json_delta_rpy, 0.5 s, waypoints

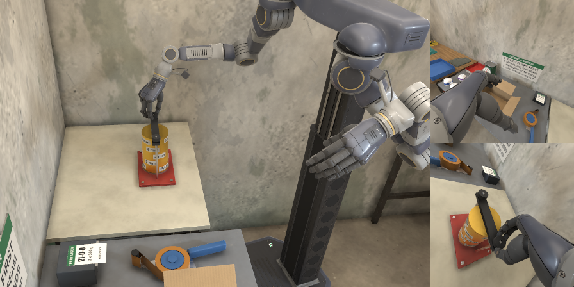R 451 -386 212, 0 0 -100, 85 52 -1, 22, tips 14 29 124, 24 67 125, 5 65 124, -9 40 59, -21 40 54. L 277 392 553, 49 -50 -71, -78 -62 -11, 96, tips 15 12 123, 21 -106 124, 4 -106 125, -13 -107 122, -28 -104 102. Base. Camera 828 1007 1132, -34 -73 -59, -92 38 7

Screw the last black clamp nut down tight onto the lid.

{"right": {"position": {"x": 0.0, "y": 0.9, "z": 0.7}, "rotation": {"roll": 0.3, "pitch": 0.0, "yaw": -52.5}, "grip": 0.08, "thumb": {"thumb_x": 4.0, "thumb_y": 19.9, "thumb_z": -6.0}, "index": {"index_x": -1.8, "index_y": -11.8, "index_z": -3.2}, "middle": {"middle_x": -0.1, "middle_y": -6.9, "middle_z": -2.4}, "ring": {"ring_x": -0.5, "ring_y": 1.4, "ring_z": -2.8}, "little": {"little_x": 0.0, "little_y": 1.1, "little_z": -2.3}}, "left": {"position": {"x": -0.4, "y": -0.2, "z": 0.0}, "thumb": {"thumb_x": -0.1, "thumb_y": -0.1, "thumb_z": 0.0}}}
